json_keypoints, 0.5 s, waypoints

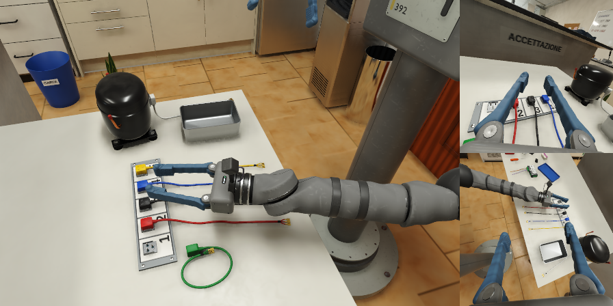R 419 -92 354, 44 52 -73, 89 -34 30, 124. L 772 35 117, 83 -56 -3, -55 -83 9, 36. Camera 828 480 623, -31 -63 -71, -90 44 1
{"right": {"points": [365.8, -154.4, 442.3, 354.9, -68.0, 332.8, 483.2, -116.8, 376.2]}, "left": {"points": [672.1, 101.6, 120.3, 756.2, 11.4, 119.4, 787.4, 58.2, 114.2]}}

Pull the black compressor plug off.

{"right": {"points": [365.8, -154.6, 442.2, 354.8, -68.0, 332.8, 483.2, -116.8, 376.1]}, "left": {"points": [690.9, 52.0, 119.1, 789.2, -16.0, 89.0, 808.3, 36.9, 84.6]}}
